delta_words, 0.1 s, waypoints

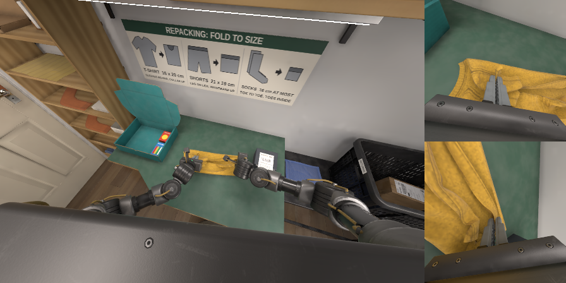R 164 742 396, 13 77 63, 16 -64 75, 4. L -93 723 400, 16 65 74, 98 0 -20, 3. Base. Head 6 54. Camera 768, 0 81 58, 100 0 0

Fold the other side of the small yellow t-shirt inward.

R away 1 open 1 L right 7 up 17 away 36 tipaway 1 close 3 B500500500 E501500
